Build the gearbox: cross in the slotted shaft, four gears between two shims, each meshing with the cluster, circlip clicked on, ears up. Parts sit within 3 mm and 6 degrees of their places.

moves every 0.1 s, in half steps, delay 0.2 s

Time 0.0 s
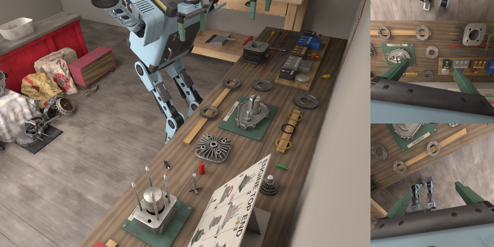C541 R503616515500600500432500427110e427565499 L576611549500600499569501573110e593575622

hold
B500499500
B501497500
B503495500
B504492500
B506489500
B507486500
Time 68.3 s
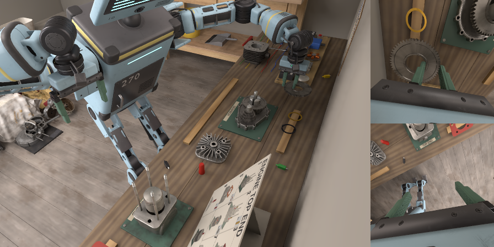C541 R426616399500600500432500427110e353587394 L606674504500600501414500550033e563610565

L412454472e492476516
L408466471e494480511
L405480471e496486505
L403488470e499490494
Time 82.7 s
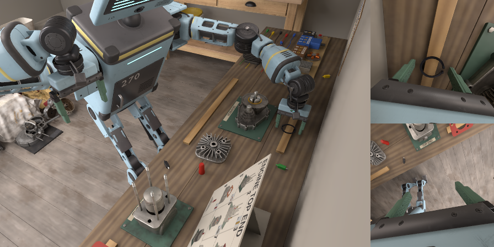C541 R426616399500600500432500427110e353587394 L599696456500600500413500550082e558624519

hold
hold
hold
hold
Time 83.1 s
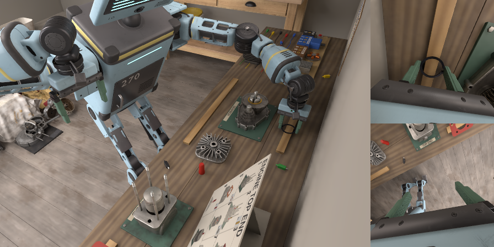C541 R426616399500600500432500427110e353587394 L599696456500600500414500551057e558624519

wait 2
L500484500
L497466503
L488444511e511456527
L477432522
L462428534500504500500
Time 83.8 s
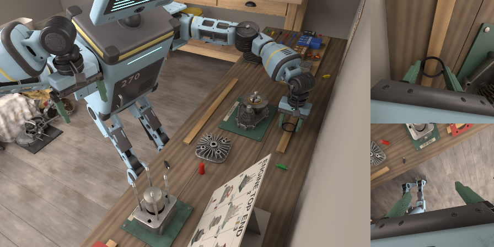C541 R426616399500600500432500427110e353587394 L599692456500600500414500551057e559622520

L450434545502506501500
L447434549502506501500
L445436548500506503500
L443444551500506503500
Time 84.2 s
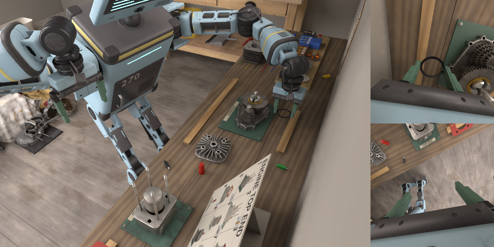C541 R426616399500600500432500427110e353587394 L591678463501600500415501553057e562610534

L439454556502506501500
L438468557500506500500
L439480553500506500500e495488563
L452490543502504501500e495490545
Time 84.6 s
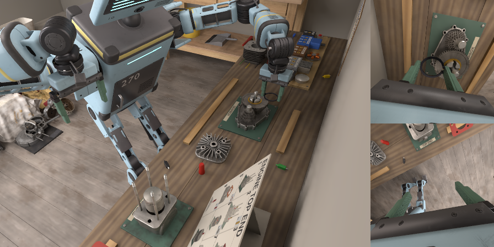C541 R426616399500600500432500427110e353587394 L579666475500600500418500557057e563603550

L467496527502504501500e496494530
L484500513
hold
hold
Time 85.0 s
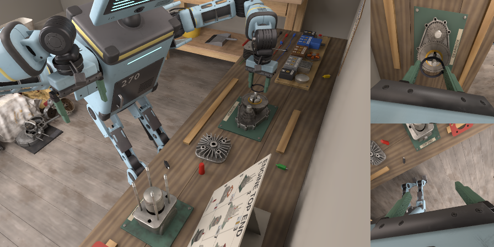C541 R426616399500600500432500427110e353587394 L568663484501600500420501560057e562602560

hold
hold
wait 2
L500516500
L500532500
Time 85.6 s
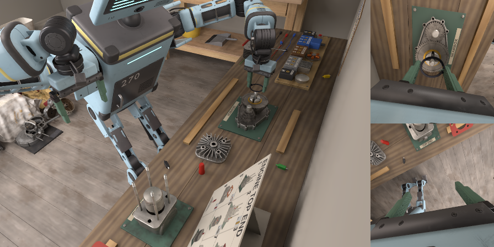C541 R426616399500600500432500427110e353587394 L567663485500600500420500560057e562602561

L499546502
L500548503
L502538501
L500524500
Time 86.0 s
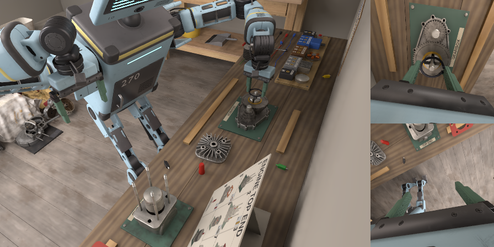C541 R426616399500600500432500427110e353587394 L567670485500600500420500560057e562604561

L498518499
L500516500
L500510500
L500504500
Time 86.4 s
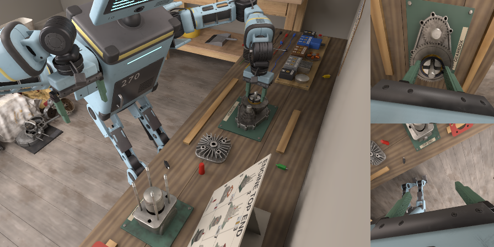C541 R426616399500600500432500427110e353587394 L567676485501600500420500560057e563607560

hold
hold
L500500500499500502510
L500500500499500502509
hold
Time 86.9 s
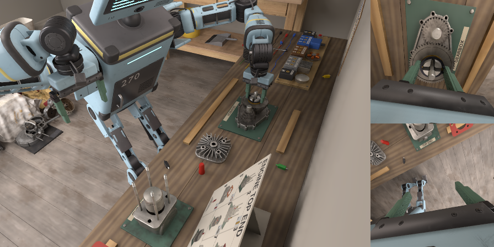C541 R426616399500600500432500427110e353587394 L567677485501600500420500560057e563607560

hold
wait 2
L500488500
L500478500500492500500
L500482500501454498500e497484500
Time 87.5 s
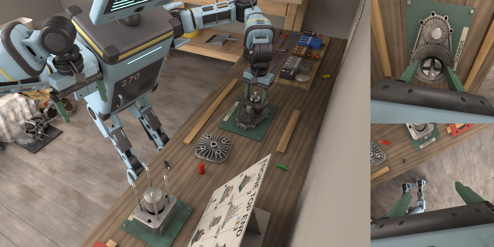C541 R426616399500600500432500427110e353587394 L567677485500600500420500560066e563608560

L502494501501414498483e498486496
L500500500500394500500
L501500498500390500500
L500502500500392500500e498492499
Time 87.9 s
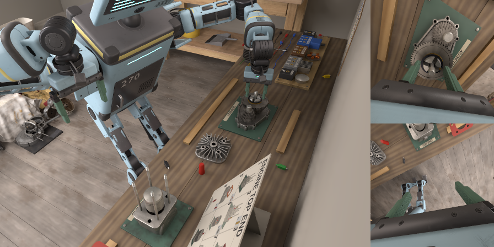C541 R426616399500600500432500427110e353587394 L568674485500600500402500520050e563605560

L500500500501398498500
L500504500501436498500
L500510500
L500516500
